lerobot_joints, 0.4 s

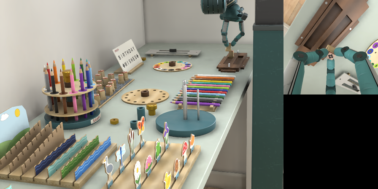R joints 85 6 98 -34 -103 -104, 64 -322 83, 11 9 -99, 98 15 12, 16, tips 0 -15 151, 15 9 152, -14 8 152. Torso joints 811. Base. Camera -179 1640 515, 30 -90 -31, -95 -29 -6
{"j1.pos": 85.0, "j2.pos": 5.8, "j3.pos": 98.5, "j4.pos": -34.4, "j5.pos": -102.8, "j6.pos": -103.6, "grip.pos": 11, "thumb_x.pos": 0.0, "thumb_y.pos": -15.4, "thumb_z.pos": 151.3, "index_x.pos": 15.1, "index_y.pos": 8.7, "index_z.pos": 152.4, "middle_x.pos": -14.3, "middle_y.pos": 8.3, "middle_z.pos": 152.3, "t1.pos": 811.2, "forward.pos": 0.0, "left.pos": 0.0, "turn_left.pos": 0.0}

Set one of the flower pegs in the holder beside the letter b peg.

{"j1.pos": 93.7, "j2.pos": 8.5, "j3.pos": 95.0, "j4.pos": -32.9, "j5.pos": -100.3, "j6.pos": -99.1, "grip.pos": 1, "thumb_x.pos": 0.0, "thumb_y.pos": -9.1, "thumb_z.pos": 148.4, "index_x.pos": 3.2, "index_y.pos": 3.8, "index_z.pos": 146.5, "middle_x.pos": -1.3, "middle_y.pos": 3.3, "middle_z.pos": 146.3, "t1.pos": 811.2, "forward.pos": 0.0, "left.pos": 0.0, "turn_left.pos": 0.0}
